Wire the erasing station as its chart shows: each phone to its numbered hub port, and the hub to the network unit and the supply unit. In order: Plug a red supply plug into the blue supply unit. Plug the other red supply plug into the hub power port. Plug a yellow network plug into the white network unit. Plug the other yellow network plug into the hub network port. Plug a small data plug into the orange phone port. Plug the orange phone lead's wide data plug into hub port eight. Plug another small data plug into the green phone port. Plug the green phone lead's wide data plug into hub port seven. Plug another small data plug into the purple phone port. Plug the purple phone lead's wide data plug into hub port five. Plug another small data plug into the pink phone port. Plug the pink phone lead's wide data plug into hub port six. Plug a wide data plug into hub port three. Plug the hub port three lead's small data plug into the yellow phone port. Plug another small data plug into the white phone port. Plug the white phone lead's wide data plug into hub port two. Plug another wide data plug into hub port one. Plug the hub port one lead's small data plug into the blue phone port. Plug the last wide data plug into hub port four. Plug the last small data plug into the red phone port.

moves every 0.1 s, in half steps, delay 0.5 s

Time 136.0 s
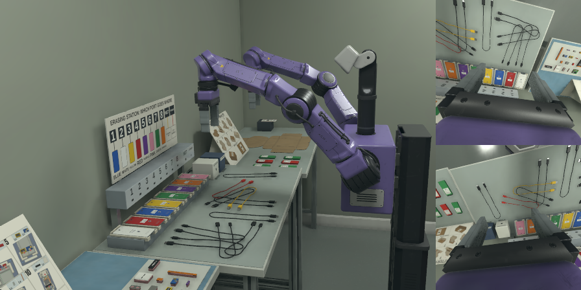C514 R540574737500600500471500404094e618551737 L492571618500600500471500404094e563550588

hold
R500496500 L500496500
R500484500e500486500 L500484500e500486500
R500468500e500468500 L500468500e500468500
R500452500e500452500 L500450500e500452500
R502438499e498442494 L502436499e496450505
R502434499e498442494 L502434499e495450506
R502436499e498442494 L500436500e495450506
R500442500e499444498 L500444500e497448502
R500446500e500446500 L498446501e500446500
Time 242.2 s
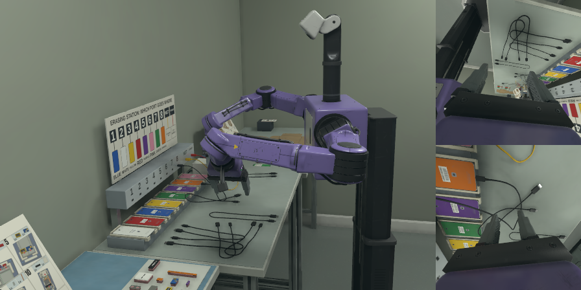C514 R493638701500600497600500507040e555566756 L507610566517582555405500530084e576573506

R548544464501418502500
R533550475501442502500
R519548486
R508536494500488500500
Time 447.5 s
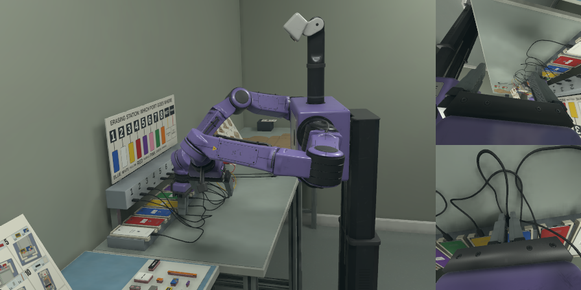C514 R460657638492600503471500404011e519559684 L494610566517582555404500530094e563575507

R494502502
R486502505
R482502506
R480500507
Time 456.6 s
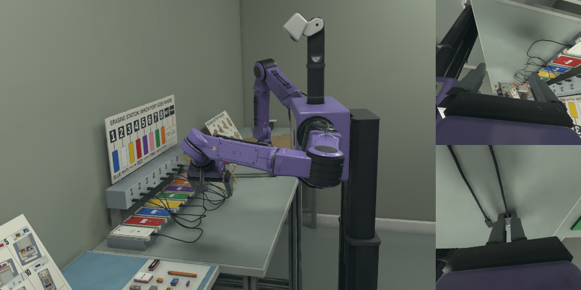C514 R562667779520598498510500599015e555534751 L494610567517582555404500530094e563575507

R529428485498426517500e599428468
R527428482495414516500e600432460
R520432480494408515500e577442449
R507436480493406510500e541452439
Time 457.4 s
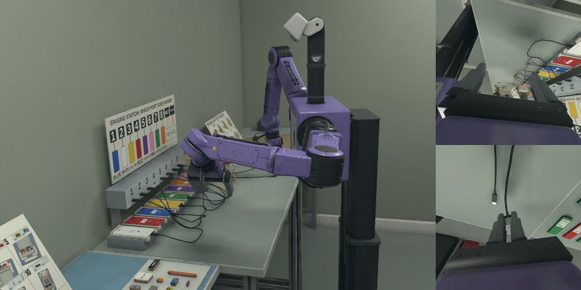C514 R568651776510599504465500594015e570520744 L494610566517582555404500530094e563575508

R482446479496404501500e489476433
R482446479496404501500e491480434
R480446480496404501500e491484434
R480448480494404499500e491488434
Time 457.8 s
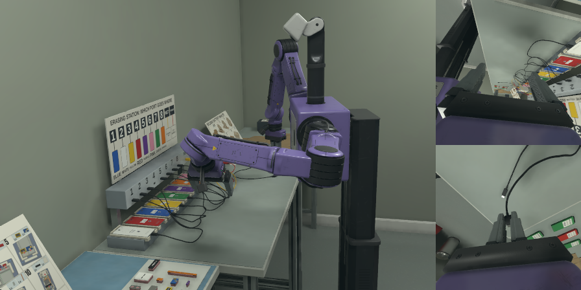C514 R568641773503600505422500563015e575512734 L494610566517582555404500530094e563575507

R482448479494404499500e492490436
R482448479494408499500e491492439
R484450479496414498500e494494442
R487458482496426498500e493498450
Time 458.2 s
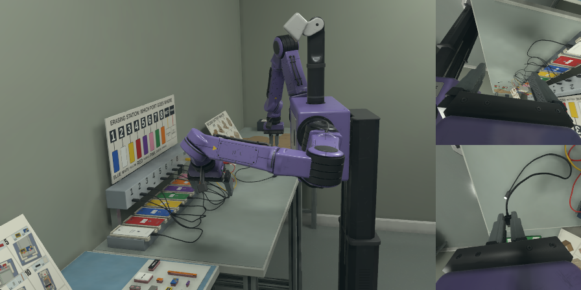C514 R565632769500600504401500513015e573508722 L494610567517582555404500530094e563575507

R490468487497440500500e495500461
R492480493497462500500
hold
R500498500500494500500
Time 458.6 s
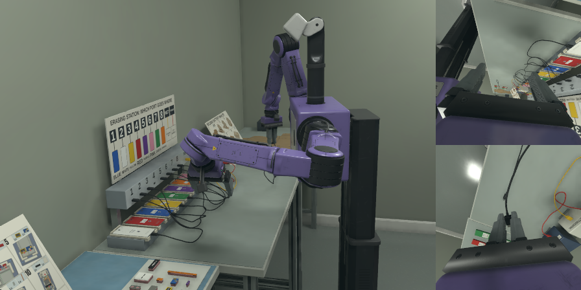C514 R561623766499600501408500460015e572506711 L494610566517582555404500530094e563575507

R500500500500498500500
hold
hold
hold
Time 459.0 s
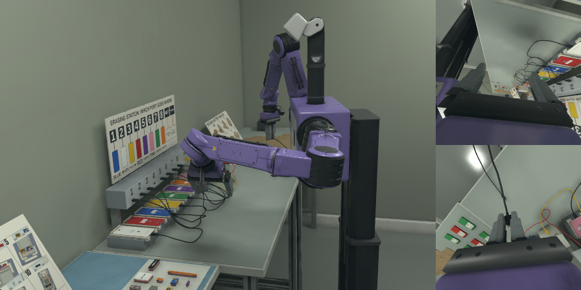C514 R560618764500600500426500433015e571506704 L494610566517582555404500530094e563576507

hold
hold
hold
hold
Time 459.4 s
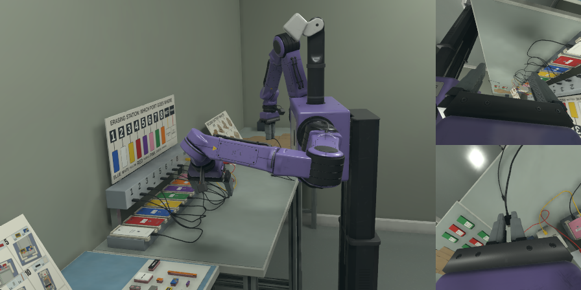C514 R560618764500600500427500432015e571506703 L494610567517582555404500530094e563576507

hold
R480500497500496500500e481504494
R456502495500492500500e462508489
R430502493500488500500e440516480
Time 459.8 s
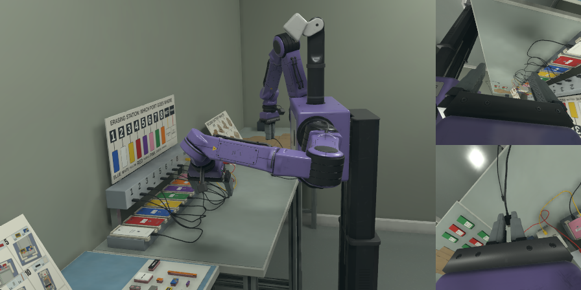C514 R559618764500600500427500432015e571506703 L494610567517582555404500530094e563576507

R408504492500484500500e429524476
R397504490500482500500e429528476
R394506490501480502500e442524483
R406504488500484503500e460518493
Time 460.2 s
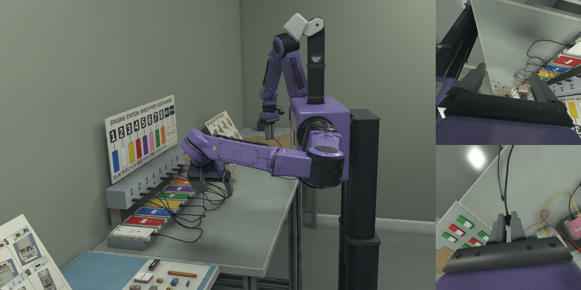C514 R558618764500600500427500431015e571506703 L494610567517582555404500530094e563576507

R423504491500486503500
R451502495
hold
hold
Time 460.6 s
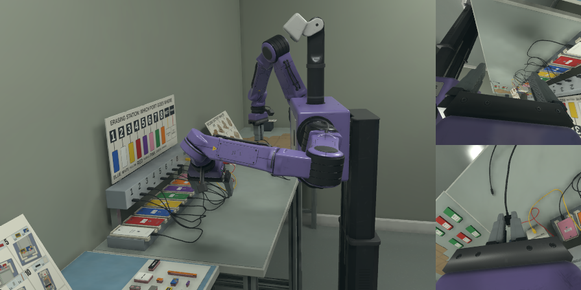C514 R544618762501600500434501425015e559509700 L494610566517582555404500530094e563576508

hold
hold
hold
hold
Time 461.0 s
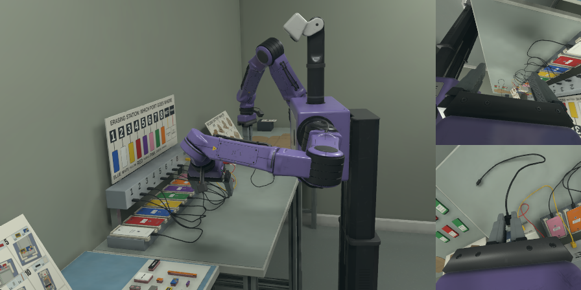C514 R532619761500600500439500420015e554512698 L494610567517582555404500530094e563575508

hold
hold
hold
hold
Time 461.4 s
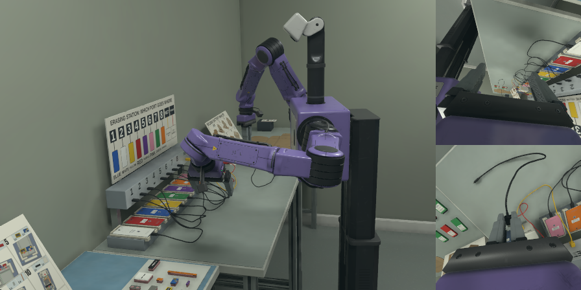C514 R531619761500600500440500420015e553512699 L494610566517582555404500530094e563575508

hold
hold
R496500495500498500500
R489504488
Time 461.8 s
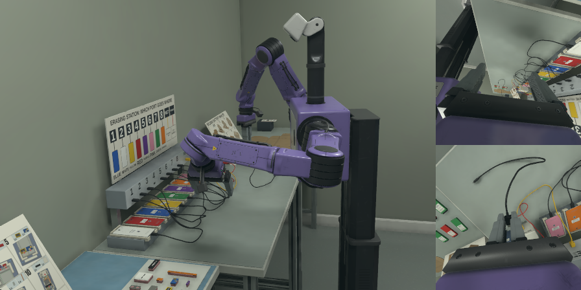C514 R531619761500600500440500420015e553512699 L494610566517582555404500530094e563575508

R478506474500496500500e505498494
R464512459500494500500e510496493
R450514440500490500500e514494489
R439514423500488500500e518494487
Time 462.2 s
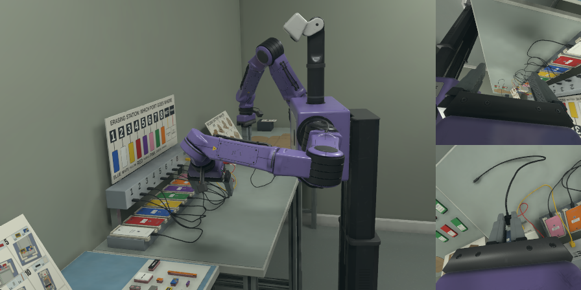C514 R531619761500600500440500420015e553512699 L494610566517582555404500530094e563575507

R433512405498486501500e522490486
R428508389498482501500e528488487
R425500371498480501500e531486491
R424490357498478501500e536486498
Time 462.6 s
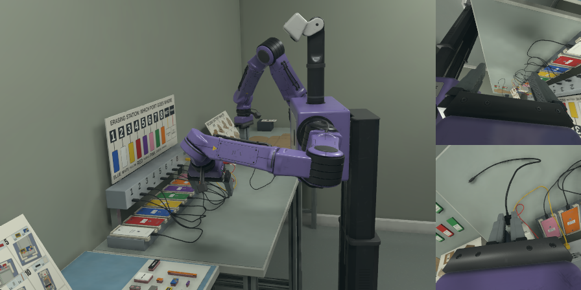C514 R527620756500600500442500419015e554512698 L494610567517582555404500530094e563575507

R423476342498476501500e542484509
R428460332498476501500e542484523
R434442327498476501500e538484544
R441422326498476501500e528486564
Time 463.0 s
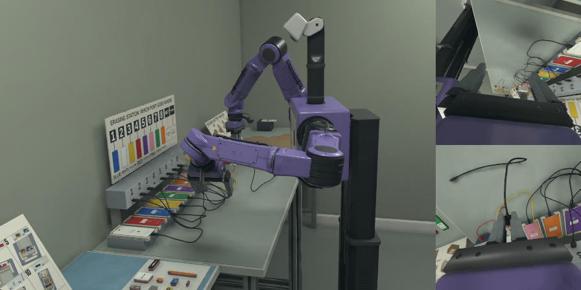C514 R516623740501600500449501414015e557511695 L494610567517582555404500530094e563575507

R448400329498478501500e516492574
R455382338498482501500e501502577
R466372353498486501500e487510575
R477368370e476516571
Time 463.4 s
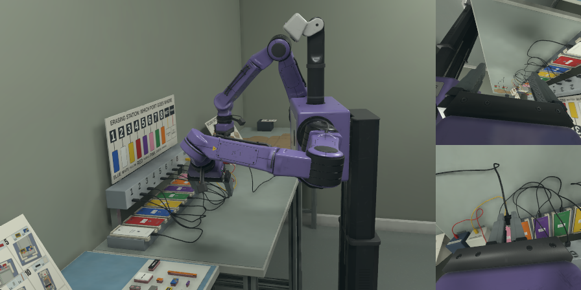C514 R504619715501600501461501408015e563508694 L494610566517582555404500530094e563576508

R487366390e467520560
R493370408e464520545
R500376424497504500500e464520532
R504388439e467516520
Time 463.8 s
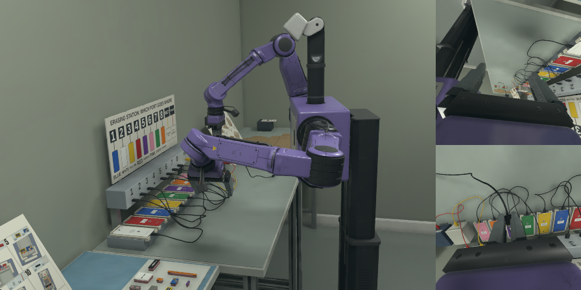C514 R496603687500600501472501404015e567507704 L494610567517582555404500530094e563575507

R506404455500506500500e474512509
R506424468500506500500e480508503
R504446479e484506499
R504466489e492504499
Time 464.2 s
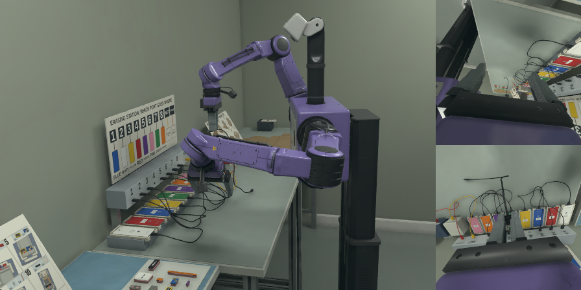C514 R494581668500600500475500403015e562509714 L494610566517582555404500530094e563576507

hold
R502494499
hold
R500500500
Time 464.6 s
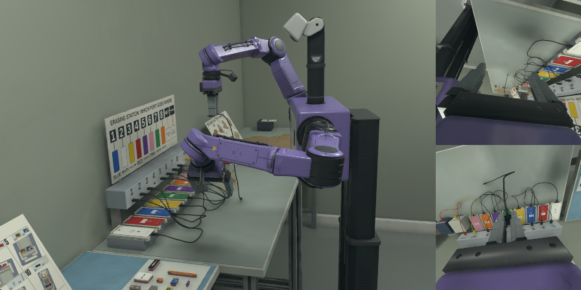C514 R495566660499600500471500404015e558511716 L494610566517582555404500530094e563575508

hold
hold
hold
hold
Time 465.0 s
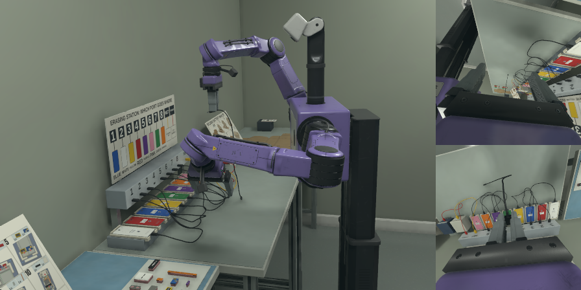C514 R495563659500600500471500404015e557512716 L494610566517582555404500530094e563575508

R501500482500496500500
R500500460501492502500
R499498433502486506500
R499498416503482508500
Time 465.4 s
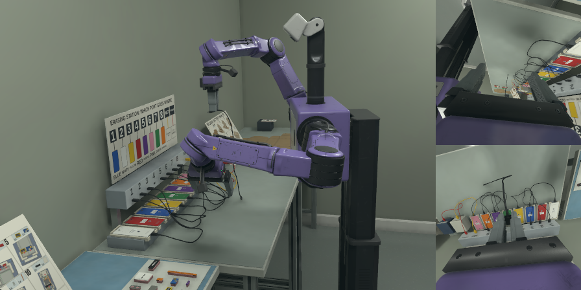C514 R495563659500600500471500404015e557512716 L494610566517582555404500530094e563575507

R500502404502480509500e480504440
R501512402502480509500e477508440
R502542416500484510500
R505578434500490510500
R507608452500494510500
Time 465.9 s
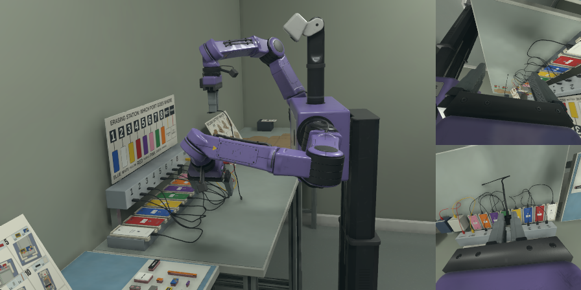C514 R495563655499600501474500403015e556512712 L494610567517582555404500530094e563575507

R506624465500498510500e483510480
R499630478500500510500e478514484
R488636491500504510500e472518483
R467634513499506508500
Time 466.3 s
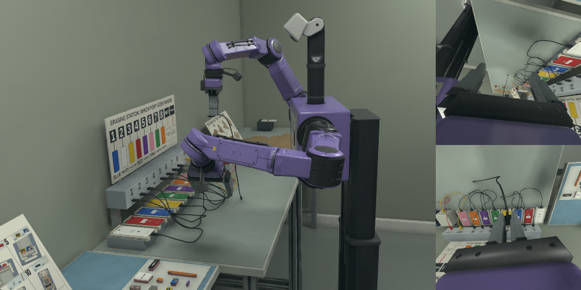C514 R495564639494600502485501401015e553512702 L494610566517582555404500530094e563575507

R445628534499510508500
R426614558500514507500
R411602575500516507500
R404594585500518507500e449542516
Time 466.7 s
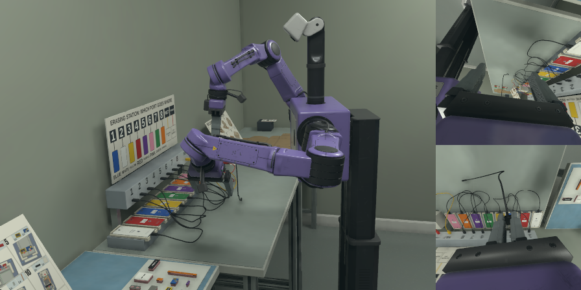C514 R496583632488599502487501401015e550514697 L494610566517582555404500530094e563575507

R401590588500516507500e444548519
R400586583502514506500
R401580575501510504500
R405568560
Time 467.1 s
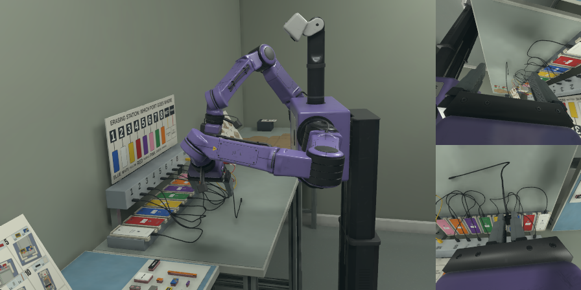C514 R488604635484599503482500402015e544518695 L494610566517582555404500530094e563575508

R408558547500504503500
R413542538
R419532532e460564503
R423522528
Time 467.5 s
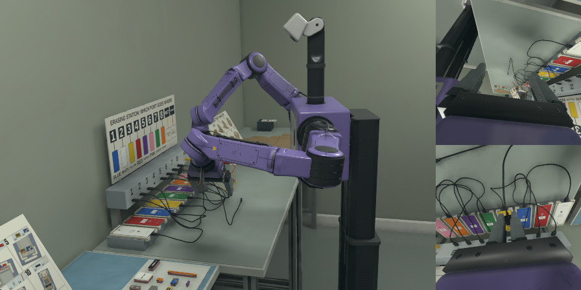C514 R472620648482598505473500404015e535526697 L494610566517582555404500530094e563575508

R429518526
R437514523
R449510519
R467506513
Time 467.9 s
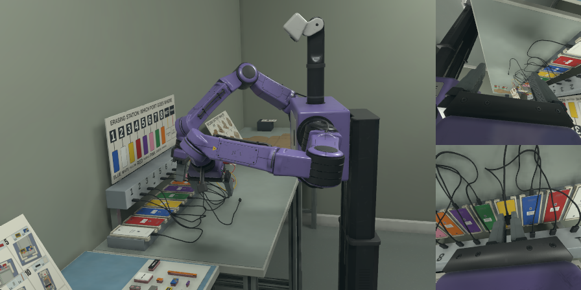C514 R457630656481598506471500404015e526536698 L494610566517582555404500530094e563575508

hold
hold
hold
hold
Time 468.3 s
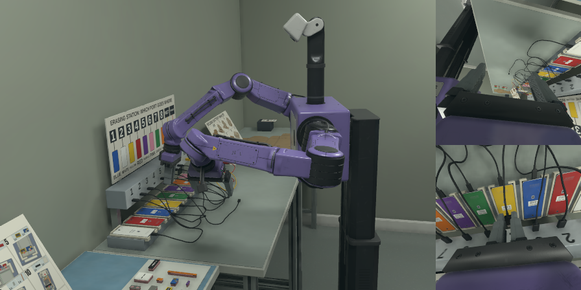C514 R446633660481598506471500404015e521546698 L494610566517582555404500530094e563576508

R492500503
R486500505
R482500506
R482500506
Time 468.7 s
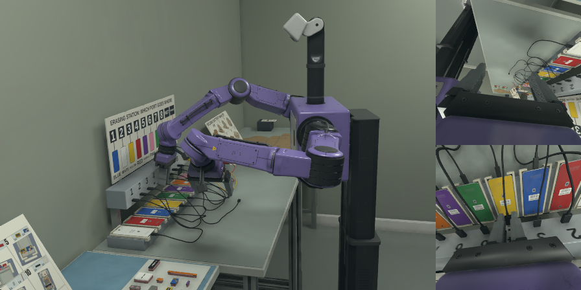C514 R441634662481598506471500404015e520550697 L494610566517582555404500530094e563576507

R480500507
R480500507
R476500508501500502500
R472500509
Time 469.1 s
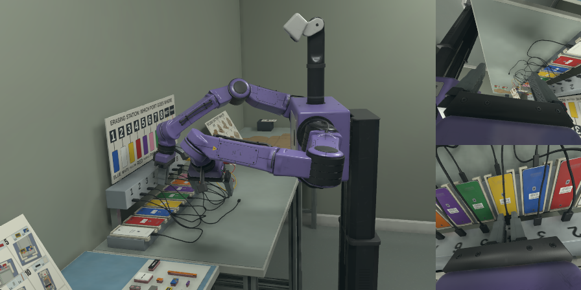C514 R439634662481598506470500404015e519551697 L494610566517582555404500530094e563576507

R474500509
hold
hold
hold
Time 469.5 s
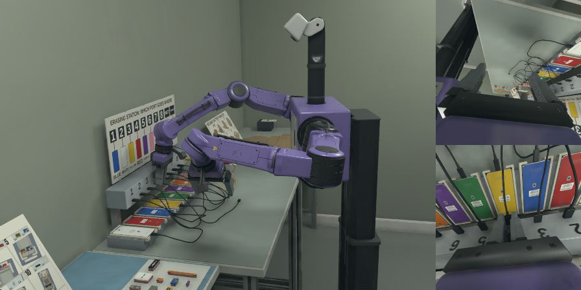C514 R437634663481598506471500404015e518554696 L494610566517582555404500530094e563576508

R491500504
R497500502501500504511
R498500501
hold
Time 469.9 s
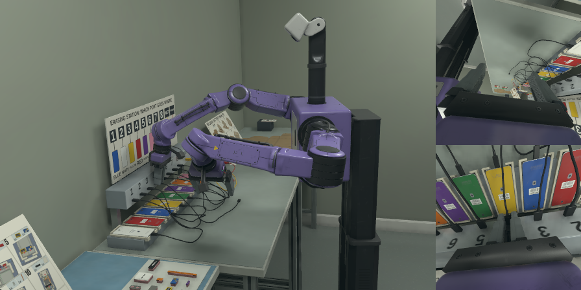C514 R436634663482598506471500404015e518556695 L494610566517582555404500530094e563576507

hold
R504496499 L505500504500500500460
R503492500 L508508527496498501460
R503488500500500500540 L509518556491498502460
R510474497500498500540 L516530594488498504476
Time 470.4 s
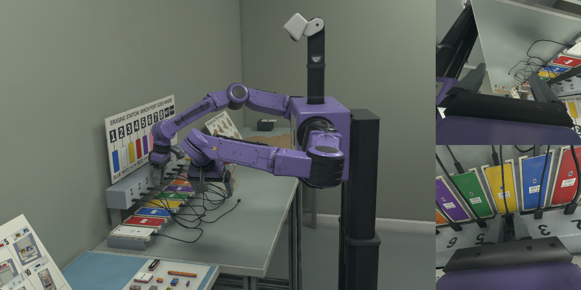C514 R435634664481598506471500404026e518555696 L493610566517582555404500530094e563576508

R526460495500494500540 L519536618484498505500
R566458488501478504522e533418537 L525540636482500506500
R604464489502462509500e553392557 L528542639480498507500
R622472523502450513500e569388591 L529544644480498507500
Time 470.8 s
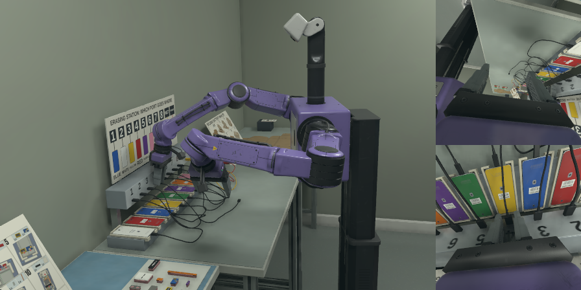C514 R436634663480598506471500404026e518554696 L494610567517582555404500529064e562575508

R621476564501444514500 L529544644482498506500
R608478604500444513500 L527544645482498506500
R599482621498444511500 L527544645482498506500e379482582
R592482628497446510500 L527544645480498507500e374484603
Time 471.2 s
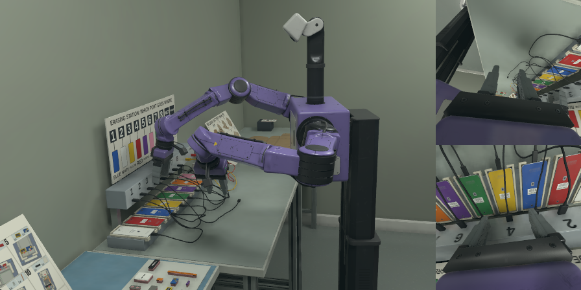C514 R439629663479598506474500403084e521547698 L496616584515587547404501528040e556574509

R592482628497446510500 L529544644482498506500e377484623
R592482628496446511500 L527542642482498506500e385484642
R592482628496446511500 L526544643482498506500e397484656
R593482630494448512500 L527544645480498507500e412484669
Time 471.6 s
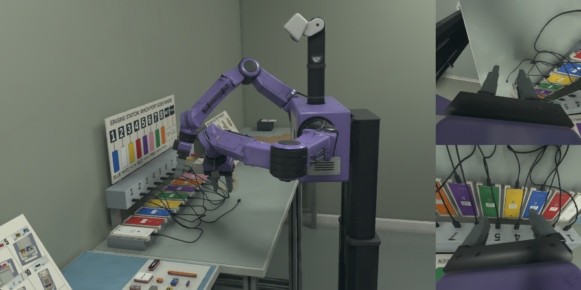C514 R459624670470595499504500400084e533530715 L501623607511592537404501528040e540572516

R591484627494450509500 L526542641480498507500e432488675
R577488602493456508500e644678614 L523536620485498506500
R562492576495462504500e602714578 L518528594488498504500
R548494557497470502500e570734542 L514522572492498503500
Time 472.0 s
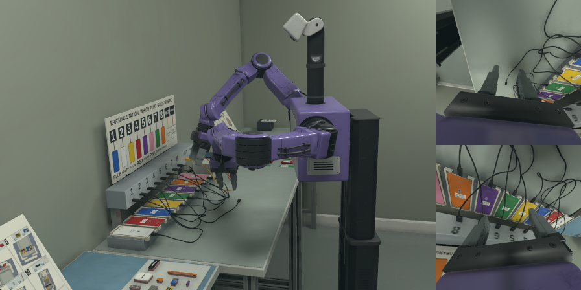C514 R474620691465593488534500406084e551529743 L505631631508596527404501527040e519569535

R543494553498474501500e550716513 L510520563492498503500
R550492570497470502500e556684488 L511524577490498503500
R568490597494462505500e571634474 L518532604485498504500
R586488623492454506500e584592472 L523542620484498505500
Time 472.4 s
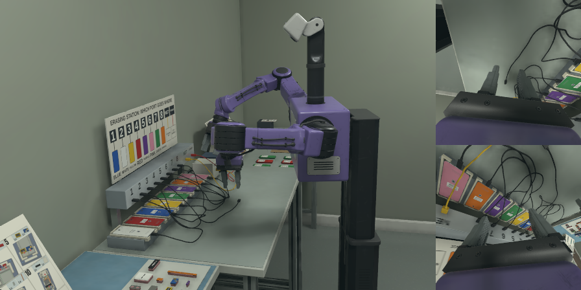C514 R488617712464590474559500419084e578550769 L509638654505599516403500526040e506566563

R598486636491450504500 L526550623484498505500
R600484635491448504500 L520554596489498506500
R598482629490448503500 L512552556
R582484611492458503500 L503542520500500503500
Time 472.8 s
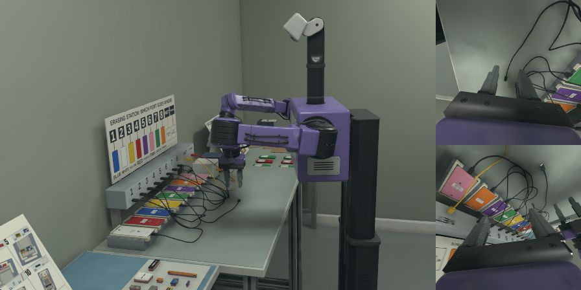C514 R496615721467588466572500431084e588587774 L511641666503599510403500525040e505567579

R564488587496472501500
R541492557
hold
L500500500500500500500
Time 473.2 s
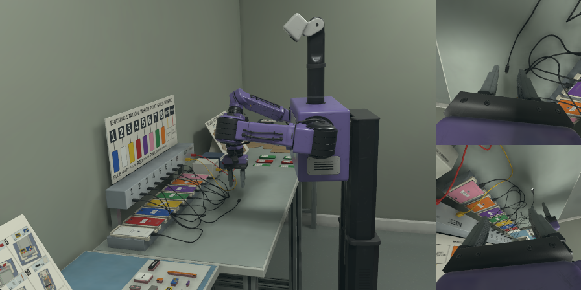C514 R511613741474584453588500452084e601601769 L515649685501600501403501524040e509571604

hold
L499500498
hold
L500506500500500500488
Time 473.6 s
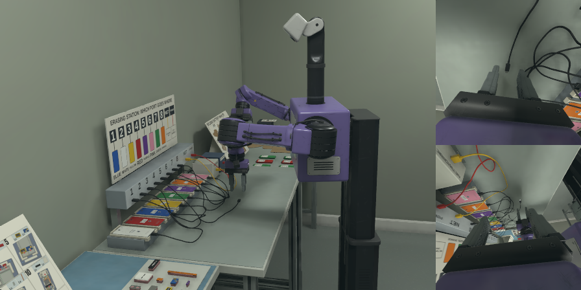C514 R522610757482582446595501470084e606600768 L515654688500600500403500524040e510573608

L500524500e500522503
L501544502
L500558500
R500500500 L500560500
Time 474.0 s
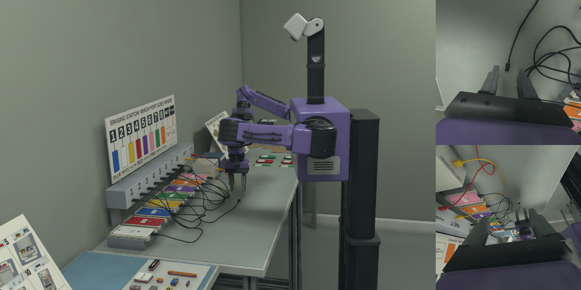C514 R523610758483582446595500470084e606600768 L515654688500600500403500524040e510573608

L500552500
L501536502
L500520500
L500508500
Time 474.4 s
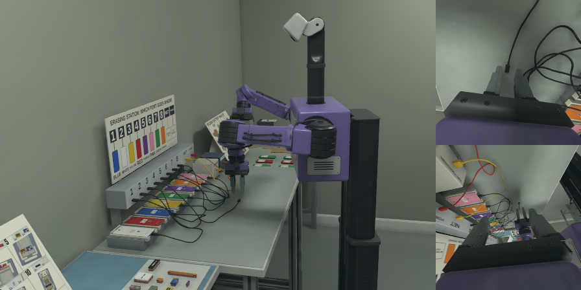C514 R523610758483582446595500470084e606600768 L515658688500600500403500524028e510576609

hold
L502500499500498500472
hold
hold
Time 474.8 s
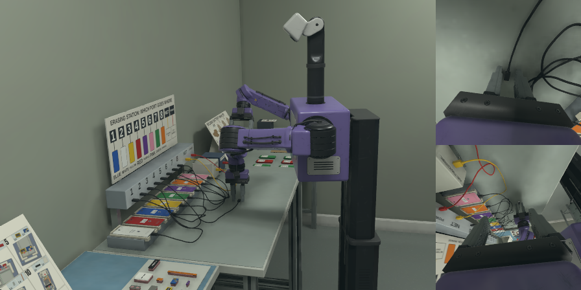C514 R523610758483582446595500470084e606600768 L515666688500600500403500524028e511581610

hold
hold
hold
L497482500
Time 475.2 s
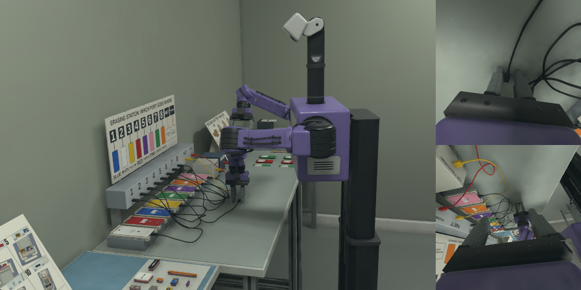C514 R523610758483582446595500470084e606600768 L515668688500600500403500524013e511581610

L496462501e496482495
L493436500e493470490
L490422497500498500500e492462483
L475426474500486500500e485456464
L458438444500468500500e479450443
L437462410499450498500e474452417
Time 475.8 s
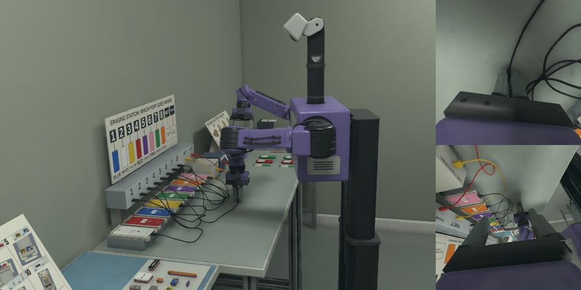C514 R523610758483582446595500470084e606600768 L516667688500600500403500523011e511581610

L427482387499438498500e476458398
L420494375499432498500e480468390
L419500370499430498500e486476388
L418502372499428498500e494476392
